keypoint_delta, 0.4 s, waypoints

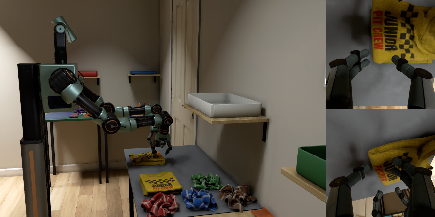R -10 576 1671, -11 95 28, -99 -11 -2, 46, tips 0 -32 146, 12 31 147, -12 31 147. L -35 575 1806, 4 96 -28, -98 -1 -18, 46, tips 0 32 145, 12 -31 147, -12 -31 147. Base. Camera 1413, 0 18 98, 100 -1 0

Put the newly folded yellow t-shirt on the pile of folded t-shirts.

R507511513505503495496503489t500500500i500500500m500500500 L511512498491501507500503510t500500500i500500500m500500500 B500500500
